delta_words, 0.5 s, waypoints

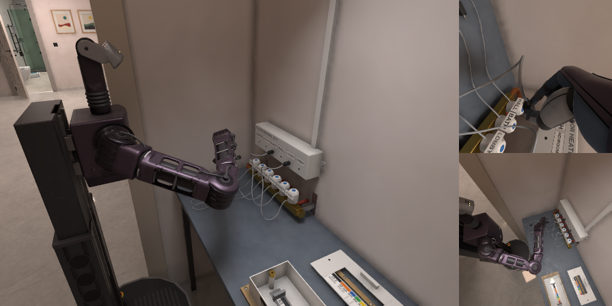R 19 517 1021, 58 75 31, -47 0 88, 2, tips 13 30 103, 13 51 105, 6 37 53, -9 35 47, -18 35 43. Base. Camera 746, -1 44 90, 100 2 0

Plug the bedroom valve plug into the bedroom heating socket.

R right 83 up 10 away 78 tipaway 1 ccw 1 tipright 1 close 2t501511496i502489496m500500500r500500500l501499500 B500500500
